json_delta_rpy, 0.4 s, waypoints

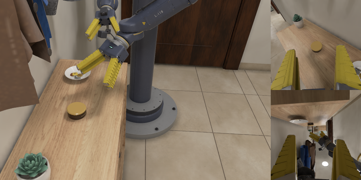R 392 -70 124, 89 32 -32, -28 95 17, 110. L 690 29 113, 79 -30 -53, -36 -93 0, 110. Camera 1368 413 653, -76 -25 -60, -34 94 4

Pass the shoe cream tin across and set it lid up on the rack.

{"done": true}
